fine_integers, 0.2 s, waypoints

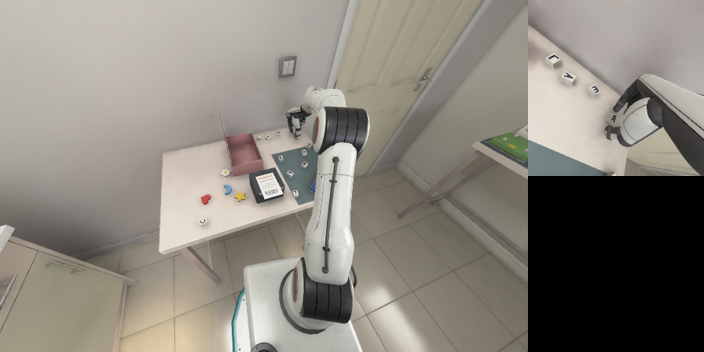R 814 -177 25, 0 -8 -100, 99 13 -1, 23, tips 21 35 177, 21 98 178, 9 62 105, -14 57 94, -30 56 84. Base. Camera 19 142 633, 64 -12 -76, -18 -98 0
81411,-17672,2499,20302,23218,-976,2340,2105,3504,17657,2117,9778,17768,901,6170,10535,-1404,5738,9397,-3011,5570,8439,0,0,0

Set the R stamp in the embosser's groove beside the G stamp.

81429,-17673,2560,20301,23219,-980,1516,2105,4304,17657,2117,9078,17768,889,6171,10548,-1406,5736,9358,-3051,5574,8311,0,71,1
